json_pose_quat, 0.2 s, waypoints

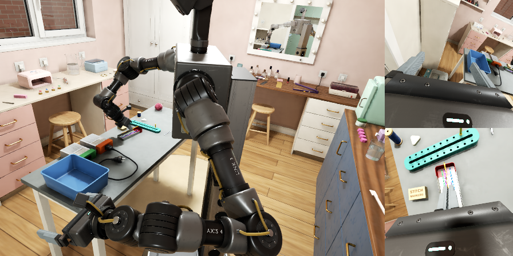R 397 -489 55, -39 -48 -79, -78 63 0, 2. L 393 456 314, 85 -43 -31, -42 -90 9, 110. Base. Camera 139 906 811, -9 -88 -46, -99 6 8
{"right": {"position": [0.397, -0.489, 0.055], "rotation": [0.295, 0.408, -0.852, 0.140], "gripper": 0.002}, "left": {"position": [0.393, 0.456, 0.314], "rotation": [0.161, 0.795, -0.150, 0.565], "gripper": 0.110}, "base": [0.000, 0.000, 0.000]}

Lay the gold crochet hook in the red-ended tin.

{"right": {"position": [0.397, -0.488, 0.044], "rotation": [0.282, 0.410, -0.857, 0.136], "gripper": 0.000}, "left": {"position": [0.393, 0.456, 0.315], "rotation": [0.161, 0.795, -0.150, 0.566]}}
